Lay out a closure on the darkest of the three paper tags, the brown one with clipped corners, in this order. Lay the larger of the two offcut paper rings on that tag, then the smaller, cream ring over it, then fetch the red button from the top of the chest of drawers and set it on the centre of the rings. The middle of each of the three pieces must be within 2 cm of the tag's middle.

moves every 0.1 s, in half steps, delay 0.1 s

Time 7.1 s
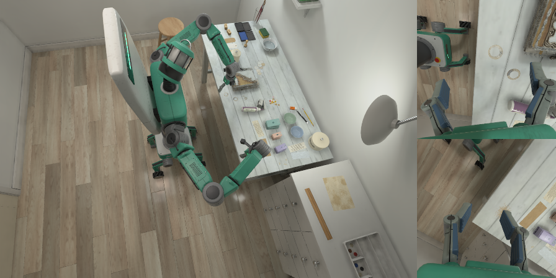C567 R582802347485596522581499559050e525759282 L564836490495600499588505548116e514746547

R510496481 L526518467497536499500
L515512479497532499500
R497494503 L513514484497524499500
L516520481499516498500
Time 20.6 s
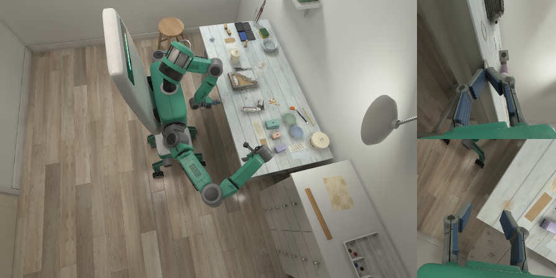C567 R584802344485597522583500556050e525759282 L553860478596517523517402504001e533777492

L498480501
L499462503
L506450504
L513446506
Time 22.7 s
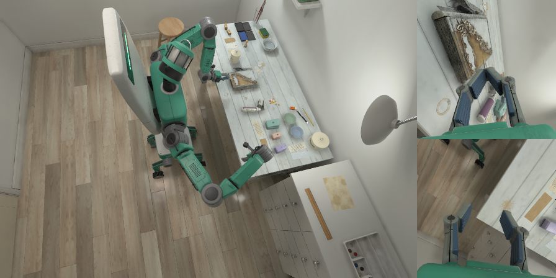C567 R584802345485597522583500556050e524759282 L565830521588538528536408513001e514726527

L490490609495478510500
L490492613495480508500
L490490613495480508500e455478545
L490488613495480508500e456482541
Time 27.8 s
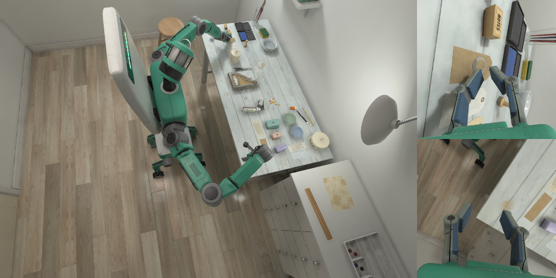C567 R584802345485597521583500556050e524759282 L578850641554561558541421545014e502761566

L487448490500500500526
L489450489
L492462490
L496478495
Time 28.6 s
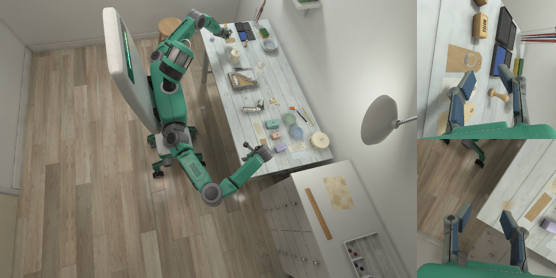C567 R584802345485597521583500556050e524759282 L575839638554561558541421545040e500748564

L468458489
L455440472
L453436456499500503500
L467452448495508510500
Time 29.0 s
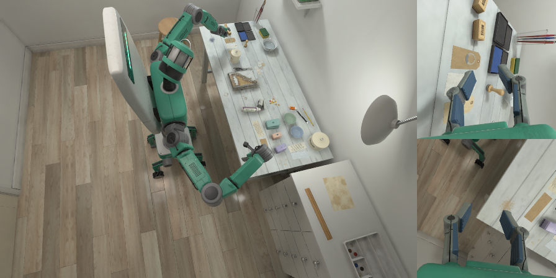C567 R583802345485597521583500556050e524759282 L568830634554561558541421545040e495739564

L481474445495516519500
L489486432492522524500
L491488416491524527500
L491486405491524527500
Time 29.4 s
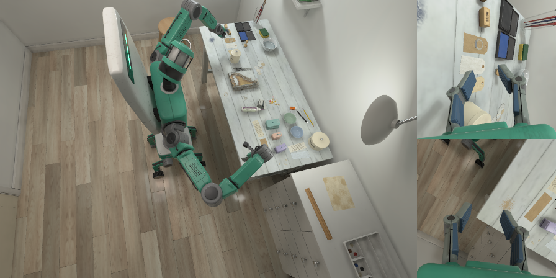C567 R584802345485597521583500556050e524759282 L565825621551571549557430542040e492726557

L492486400491524527500
L493486398491526527500
L491488398491526527500
L489490395491524527500e520470435
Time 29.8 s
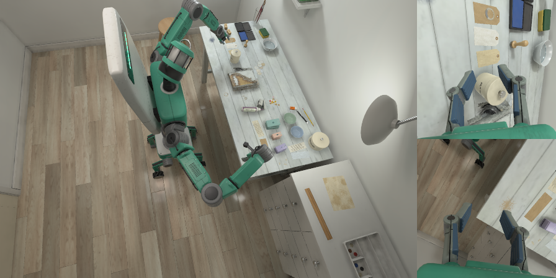C567 R584802345485597521583500556050e524759282 L562822597543584534579447532040e494714542

L490494390490522525503e522474429
L493500387490522525500
L491506388490520525515
L492512390489512521500
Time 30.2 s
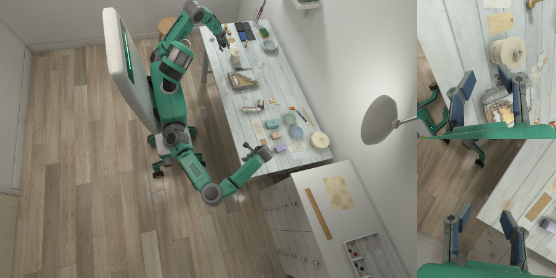C567 R584802344485597521583500556050e524759282 L561822573531592523591465521047e498708527

L491518392488504518519
L491524392487500516500
L489526395489500515511
L489528395491500514500e528510433
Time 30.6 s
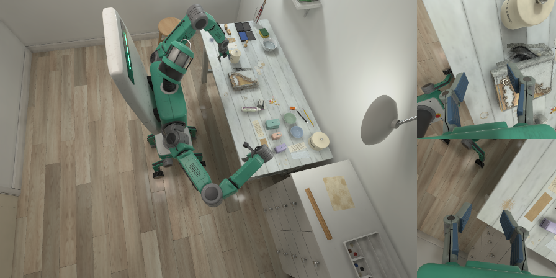C567 R584802344485597522583500556050e524759282 L559826553521597516595476522070e502708517

L491526394490500513511e526512434
L491526394490500513500
L490526397490500513511
L490526397490500513500
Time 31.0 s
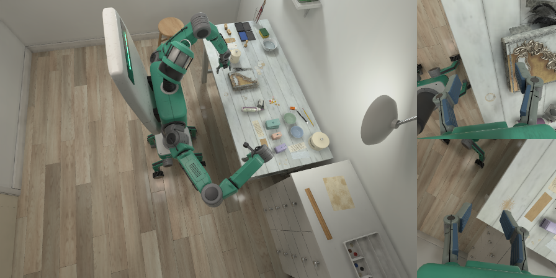C567 R584802344485597522583500556050e524759282 L558832529511599510596487523090e506709503

L490526397490500513511
L490526397490500513500
L489526399490500513510e516522470
L491522416492500512500e518520495
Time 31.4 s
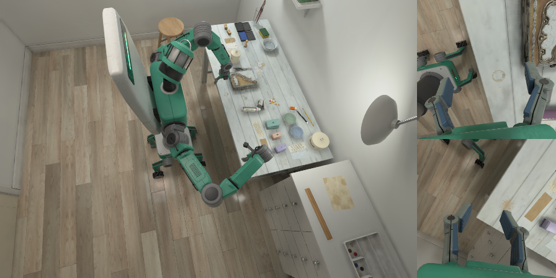C567 R584802344485597522583500556050e524759282 L556838507501600503597498524111e509713492

L493522436492500512500e520520512
L495532455e524528512
L495544465
L497546480
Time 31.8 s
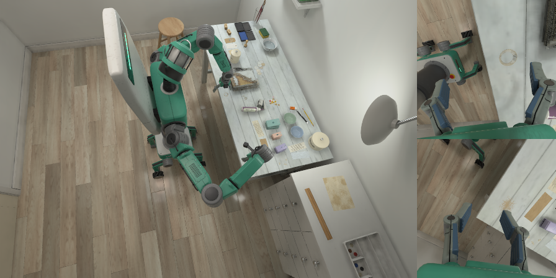C567 R584802344485597522583500556050e524759282 L555846493494600499597506524116e513717492

L496540491
L497522499
hold
hold
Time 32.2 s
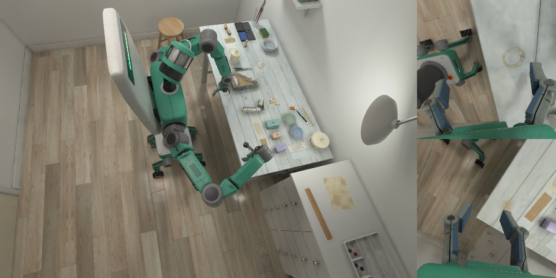C567 R584802344485597522583500556050e524759282 L554853491494600499597506524116e517723491

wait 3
L499498503
hold
L499498503
hold
hold
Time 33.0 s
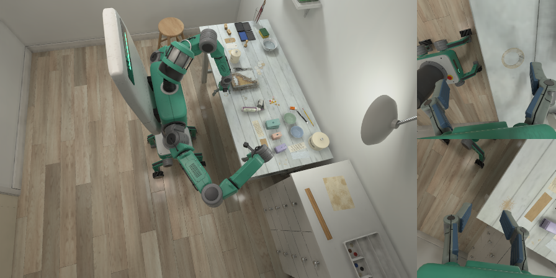C567 R584802344485597522583500556050e524759282 L555853491495600499597505524116e518723491

L494512502
L493526503500502500500
L494528502
L496522501
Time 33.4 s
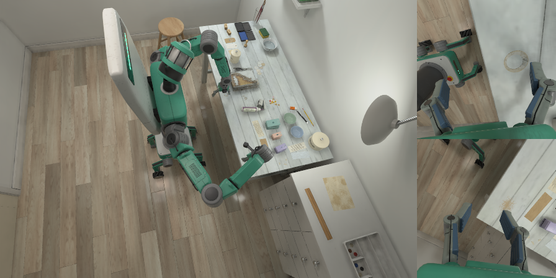C567 R584802344485597522583500556050e524759282 L554857492494600499597506523116e519725492

L494516502
L494512502
L496506501
L494506502
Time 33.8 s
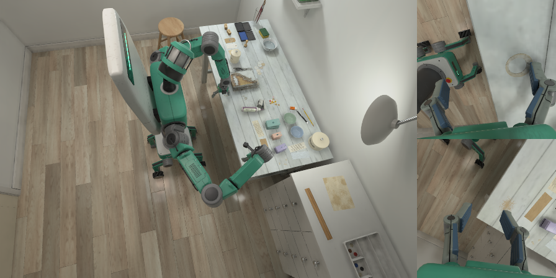C567 R583802344485597522583500556050e524759282 L554859492496600499597504523116e521728492

L480504499
L464504495
L451504491
L451504489
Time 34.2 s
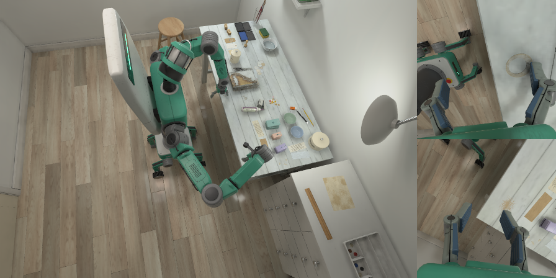C567 R584802344485597522583500556050e525759282 L550860491497600499597503523116e520727491

L453504490
L460504492
L498498501500500500500
hold
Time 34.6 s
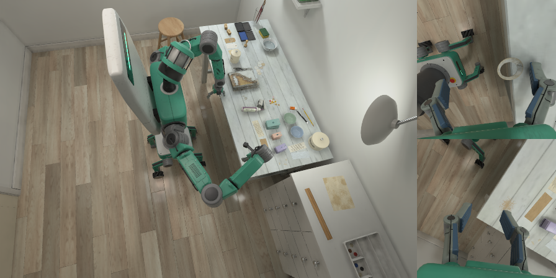C567 R583802344485597522583500556050e525759282 L544860489497600500597503523116e519725490

hold
hold
hold
L499496503
L499486503499500498500
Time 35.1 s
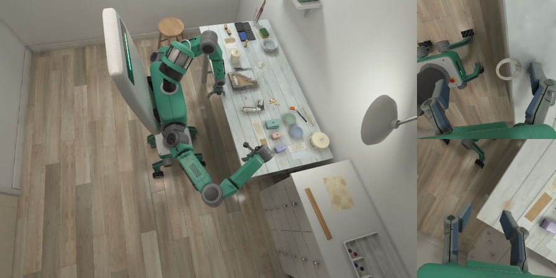C567 R584802344485597522583500556050e524759282 L545860489497600500597503523116e519725490

L501478502500500494500
L498484501502500482500
L496496500502500471500
L493502498502500467500
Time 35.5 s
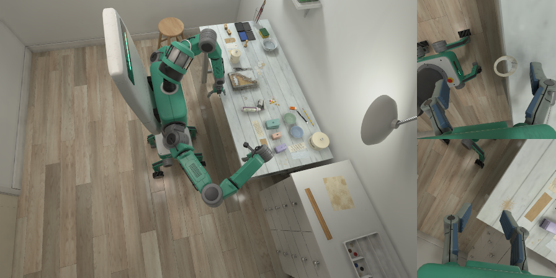C567 R584802344485597522583500556050e524759282 L545857490506600500597494523116e516721490

L494504500503500464500
L494506500503500463500
L493506498503500463500e515522501
L495506498503500463500e522530517
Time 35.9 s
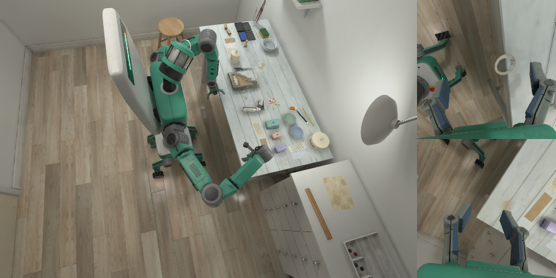C567 R584802344485597522583500556050e525759282 L544858489529596502593472522116e517722489

L496504500502500461490e527540532
L494500502505500462500e529546536
L497496503509498462478e532554533
L500496504512496463500e533564530
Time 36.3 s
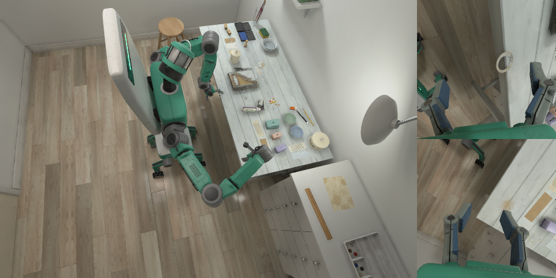C567 R584802344485597522583500556050e525759282 L543859489554584504582447521116e522730495

L499496503512496463470e532572526
L497494503512498463500e529576514
L497492503512498463487e526578507
L499492503512498463500e523582504
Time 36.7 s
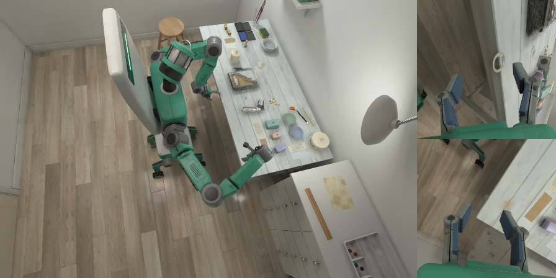C567 R584802344485597522583500556050e524759282 L543858489576564513562423517077e530748502

L499494503511498462486e521588511
L499494503511498462500
L500494504512496463488e511578479
L501494502512496463500
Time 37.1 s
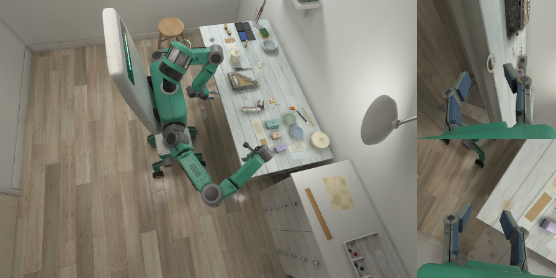C567 R584802345485597522583500556050e524759282 L543858490590540518539408511052e533766501

L499494503510498466495e503562458
L501496504508498476500e500534444
L505498502505498485500e497514441
L505498502
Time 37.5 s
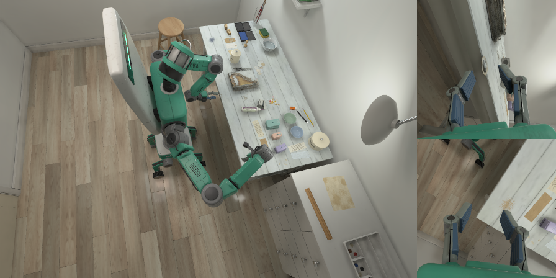C567 R584802344485597522583500556050e524759282 L544857490596519522519402505042e533775490

L501498502501500497500e498500484
Le499498492
hold
L499498503500500500488
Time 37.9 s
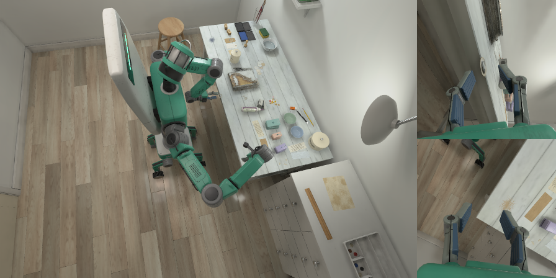C567 R584802344485597522583500556050e525759282 L544857490596517522517401504042e533775488

L508506503e504500516
L515512505500498500484e503508535
L517510506e503506535
L513504506e501502525
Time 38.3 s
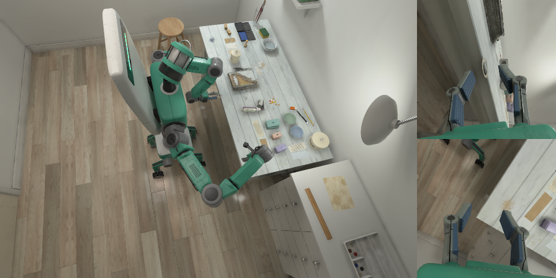C567 R584802344485597522583500556050e525759282 L546859491596517523517402504042e534776492

L505500502e500500511
Le500498506
hold
hold
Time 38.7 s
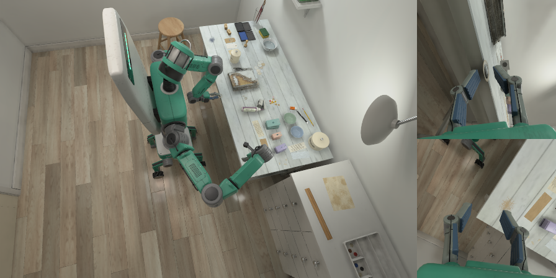C567 R584802344485597522583500556050e524759282 L548859491596517523517402504026e534776496

hold
L498498501500500500474
hold
hold
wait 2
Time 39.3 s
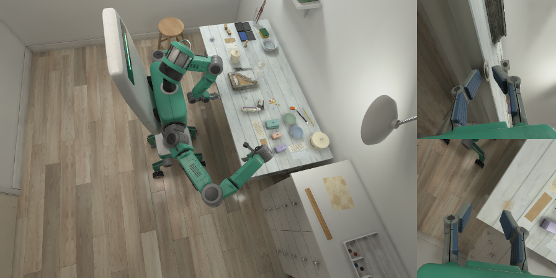C567 R584802344485597522583500556050e524759282 L548860491596517523517402504013e534776496

hold
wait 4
L498488501
L496472501
L501456504
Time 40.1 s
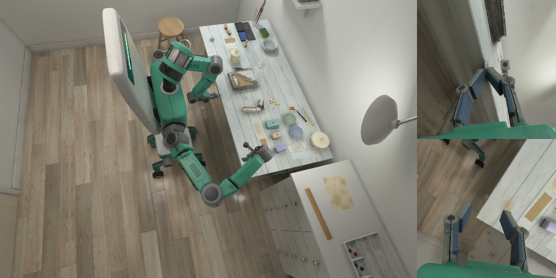C567 R584802344485597522583500556050e524759282 L548859491596517523517402504001e534776496

L510444505
L517450506
L522466507
L519482505
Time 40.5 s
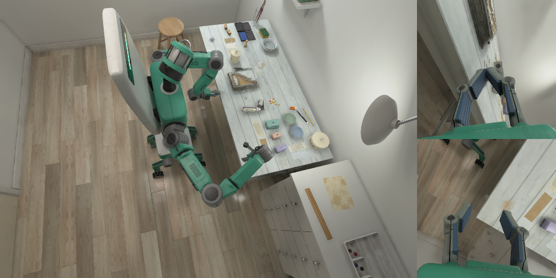C567 R584802344485597522583500556050e524759282 L550849492596518523517402504001e533765497

hold
hold
hold
L505484519497502503500
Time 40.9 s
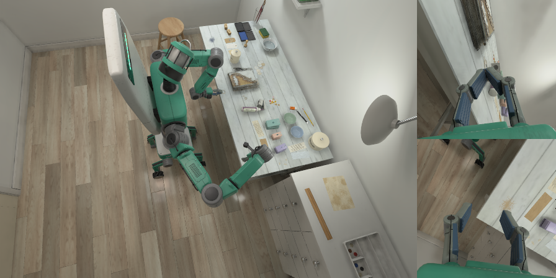C567 R584802344485597522583500556050e524759282 L553847492596518523517402504001e533761497

L516470541497502508500
L524456563496500512500
L529448581496500512500e467400558
L529448592496500512500e458400563
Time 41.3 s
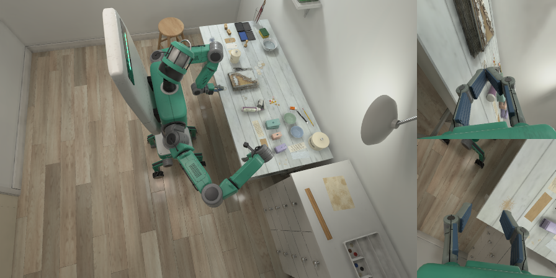C567 R584802344485596522583500556050e524759282 L556842500595523522522403506001e530750503

L523454598497500514500e452410559
L515462599497496514500e453422555
L508470600494492513500
L503480595492482514500
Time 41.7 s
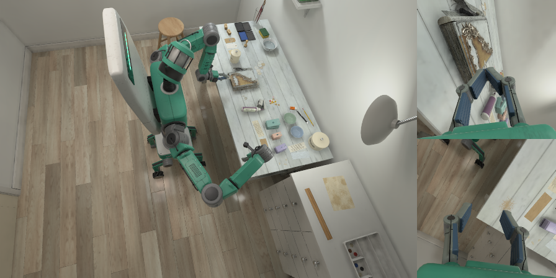C567 R584802344485597522583500556050e524759282 L562832523591534523533406509001e518728519

L498486595492474514500
L495488598494472513500e464466533
L494488607494474511500e462472540
L492488612494476511500e462476540
